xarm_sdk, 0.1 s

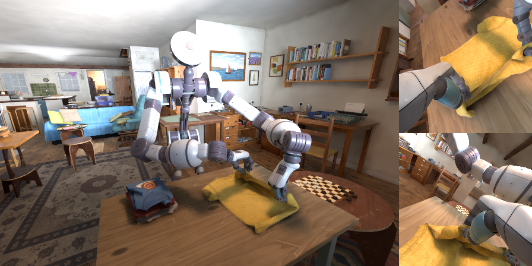R 634 157 850, -8 39 -92, -16 90 40, 0, tips 19 50 151, 25 70 154, 6 68 153. L 839 227 825, -10 40 -91, -21 89 41, 0, tips 18 -61 149, 32 -59 152, 5 -71 156. Base. Camera 1388 -335 1308, -92 30 -27, 31 95 -2
right.set_servo_cartesian([634.3, 156.7, 850.4, 156.4, -0.3, -169.6])
right.set_gripper_position(0)
right.move_thumb(19.3, 50.4, 151.2)
right.move_index(25.3, 69.9, 154.0)
right.move_middle(6.4, 68.2, 153.3)
left.set_servo_cartesian([838.7, 226.6, 824.8, 155.6, -0.3, -166.6])
left.set_gripper_position(0)
left.move_thumb(17.9, -61.2, 148.6)
left.move_index(31.8, -59.1, 152.0)
left.move_middle(4.8, -70.9, 156.3)
base.move(0.0, 0.0, 0.0)

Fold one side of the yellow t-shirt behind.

right.set_servo_cartesian([637.5, 147.2, 836.9, 155.1, -0.4, -168.4])
right.move_thumb(25.6, 79.6, 138.0)
right.move_index(28.4, 46.7, 144.0)
right.move_middle(6.9, 58.8, 148.7)
left.set_servo_cartesian([840.4, 223.1, 818.9, 154.4, -0.4, -166.6])
left.move_thumb(25.5, -82.4, 137.0)
left.move_index(28.8, -45.1, 144.0)
left.move_middle(6.5, -55.3, 148.6)
base.move(0.2, 0.1, 0.0)
